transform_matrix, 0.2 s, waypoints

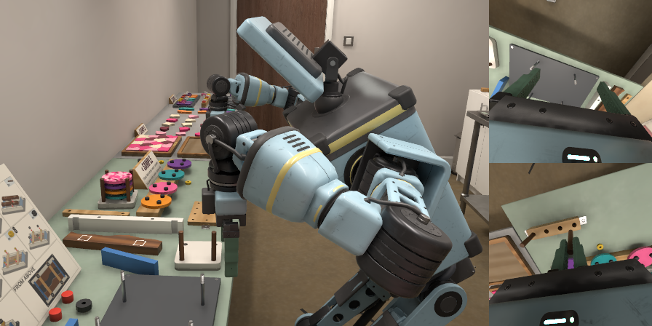R 378 -537 133, -1 -1 -100, 14 99 -1, 11. L 401 384 202, 0 0 -100, 0 100 0, 110. Base. Camera 448 1101 604, -10 -94 -32, -100 10 2
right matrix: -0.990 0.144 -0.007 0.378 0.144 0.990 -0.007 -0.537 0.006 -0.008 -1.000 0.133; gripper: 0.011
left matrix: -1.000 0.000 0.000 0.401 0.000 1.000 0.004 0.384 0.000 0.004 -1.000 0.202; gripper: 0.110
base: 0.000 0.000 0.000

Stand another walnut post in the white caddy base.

right matrix: -0.990 0.144 -0.008 0.390 0.144 0.990 -0.002 -0.482 0.007 -0.003 -1.000 0.133; gripper: 0.000
